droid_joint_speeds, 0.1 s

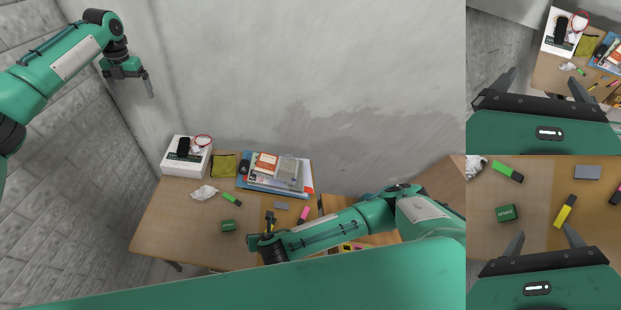R joints 41 40 -108 122 1 -81 106, 342 -144 93, 47 -2 -88, -5 -100 -1, 82. L joints 87 26 -75 56 79 -100 18, 773 247 474, 1 1 -100, -20 -98 -1, 110. Torso joints 812. Base. Head -8 50. Camera 132 -11 858, 63 -9 -77, -15 -99 0

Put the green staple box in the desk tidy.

[0.00, -0.59, 0.05, -0.44, -0.14, -0.17, -0.02, 0.25, 0.01, 0.00, 0.00, 0.00, 0.00, -0.01, 0.00, 0.00, -0.008, 0.000, 0.000, 0.00, 0.00, 0.00]
